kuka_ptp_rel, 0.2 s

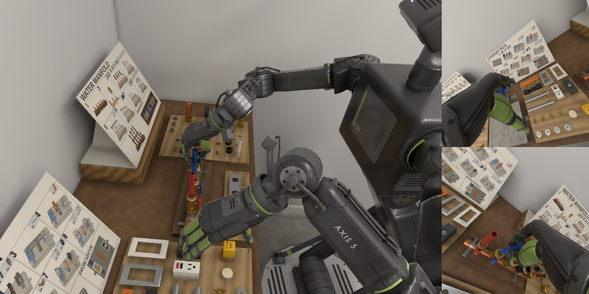R joints 71 19 -67 95 37 -97 70, 555 -45 1003, 0 -1 -100, 99 -13 0, 7, tips 14 34 124, 23 54 125, 6 57 126, -10 43 56, -22 42 50. L joints 74 59 -50 107 64 -90 39, 519 300 1112, 0 0 -100, -100 0 0, 96, tips 15 12 123, 21 -106 124, 4 -106 125, -13 -107 122, -28 -104 102. Torso joints 451. Base. Camera 584 650 1635, -11 -76 -64, -99 8 8

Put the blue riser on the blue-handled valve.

R: PTP_REL {A1 -0.65, A2 -0.19, A3 -0.43, A4 -0.19, A5 -0.67, A6 0.54, A7 0.31}
R: GRIP(0.0)
L: PTP_REL {A1 -0.03, A2 0.06, A3 0.02, A4 0.00, A5 0.03, A6 0.04, A7 -0.03}
